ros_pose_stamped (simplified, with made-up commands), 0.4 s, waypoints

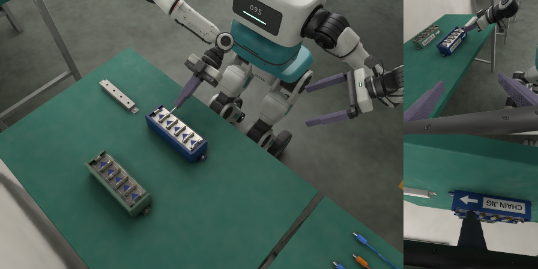R 528 -9 924, 90 0 -44, 0 100 0, 0. L 296 343 1008, 46 -65 -61, -84 -53 -6, 128. Base. Camera 943 495 1790, -37 -36 -86, -68 73 -1
right_pose: {position: {x: 0.5279, y: -0.0090, z: 0.9242}, orientation: {x: 0.000, y: 0.850, z: -0.002, w: 0.528}}
right_gripper: {position: 0.0000}
left_pose: {position: {x: 0.2963, y: 0.3430, z: 1.0080}, orientation: {x: 0.779, y: -0.445, z: 0.400, w: 0.188}}
left_gripper: {position: 0.1280}
base: {forward: 0.0000, left: 0.0000, turn_left: 0.000}

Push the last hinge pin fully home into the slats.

right_pose: {position: {x: 0.5488, y: -0.0141, z: 0.9243}, orientation: {x: 0.004, y: 0.851, z: -0.003, w: 0.525}}
left_pose: {position: {x: 0.2977, y: 0.3430, z: 1.0074}, orientation: {x: 0.779, y: -0.444, z: 0.399, w: 0.189}}
base: {forward: 0.0003, left: 0.0001, turn_left: 0.000}
